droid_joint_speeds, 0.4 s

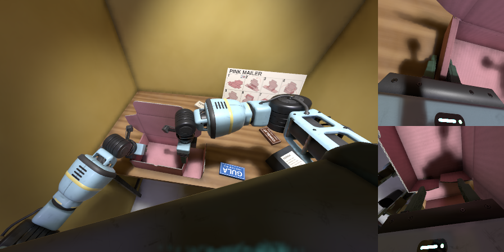R joints 92 25 -95 104 72 -82 14, 419 -72 85, 1 1 -100, 92 -40 1, 77. L joints 49 27 -47 98 30 -76 22, 523 140 23, 41 -17 -90, -40 -92 -1, 22. Torso joints 471. Base. Camera 140 -19 607, 63 -16 -76, -24 -97 0

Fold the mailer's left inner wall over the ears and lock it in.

[0.00, 0.00, 0.00, 0.00, 0.00, 0.00, 0.00, 0.30, 0.02, -0.04, -0.12, 0.03, -0.31, -0.12, 0.08, 0.80, 0.000, 0.000, 0.000, 0.000]
